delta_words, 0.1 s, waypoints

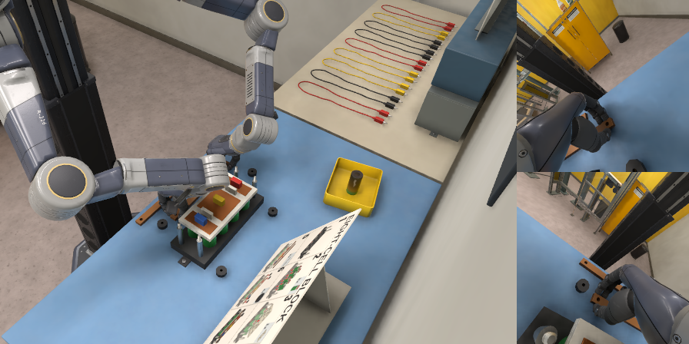R -167 874 666, -1 100 0, -83 0 56, 15, tips 15 29 125, 24 59 126, 6 60 126, -10 40 66, -22 39 59. L -48 875 839, 0 100 0, 83 1 -56, 13, tips 16 -36 123, 23 -64 125, 6 -63 124, -9 -40 59, -21 -40 54. Base. Camera 889, 4 73 68, 100 -5 0

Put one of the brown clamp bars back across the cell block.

R right 1 down 1 near 2 tipaway 0 close 15t502522493i498491496m499491495r500500497l501500497 L right 1 down 1 ccw 1 close 13t502486495i499509498m500509497r499499498l500500499 B501499500
